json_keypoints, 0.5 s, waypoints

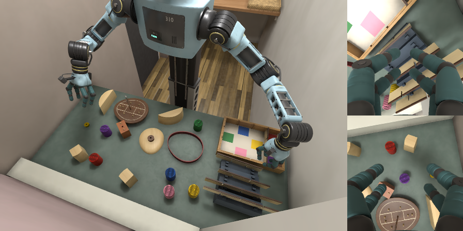R 491 -241 1174, 50 -1 -87, -1 -100 0, 63, tips 19 -40 131, 19 40 131, -19 40 131, -19 -40 131. L 320 597 1046, 6 -2 -100, 58 82 2, 13, tips 19 15 131, 19 -15 131, -19 -15 131, -19 15 131. Base. Camera 731 388 1769, -49 -29 -82, -47 88 -3
{"right": {"points": [431.5, -239.9, 1278.0, 491.9, -198.8, 1174.1, 490.9, -282.3, 1174.1], "thumb": [18.6, -39.8, 131.1], "index": [18.6, 39.9, 131.3], "middle": [-18.6, 39.9, 131.3], "ring": [-18.6, -40.1, 131.1]}, "left": {"points": [312.7, 598.8, 1166.1, 329.6, 610.3, 1046.7, 310.3, 583.2, 1046.0], "thumb": [18.6, 14.7, 131.0], "index": [18.6, -14.7, 130.8], "middle": [-18.6, -14.9, 130.7], "ring": [-18.6, 14.8, 130.9]}, "base": [0.0, 0.0, 0.000]}

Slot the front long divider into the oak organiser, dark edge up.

{"right": {"points": [431.4, -240.2, 1277.9, 491.8, -198.9, 1173.9, 490.8, -282.6, 1173.9], "thumb": [18.6, -40.2, 131.2], "index": [18.6, 39.8, 131.4], "middle": [-18.6, 39.8, 131.4], "ring": [-18.6, -40.1, 131.4]}, "left": {"points": [475.9, 562.2, 1163.0, 506.8, 567.7, 1046.0, 474.8, 560.3, 1041.9], "thumb": [18.6, 14.4, 131.0], "index": [18.6, -14.8, 130.7], "middle": [-18.6, -14.9, 130.6], "ring": [-18.6, 14.9, 130.8]}, "base": [-0.1, 0.0, 0.000]}
